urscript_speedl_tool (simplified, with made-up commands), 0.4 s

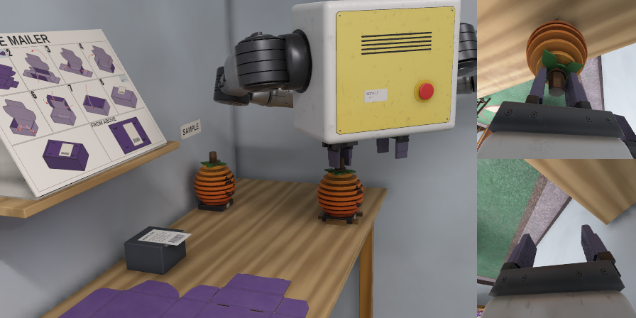R 456 406 1640, 0 100 0, -37 0 93, 79. L 284 415 1575, 0 100 0, 84 0 55, 34. Base. Camera 592, -1 24 97, 100 5 0

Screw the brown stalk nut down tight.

right: speedl(in_tool([0.000, 0.000, 0.000, 0.00, 0.00, 0.00]), a=5)
right: rq_move(41)
left: speedl(in_tool([0.000, -0.001, 0.001, 0.00, -0.01, -1.64]), a=5)
left: rq_move(197)
set_base([0.000, 0.000, 0.000])
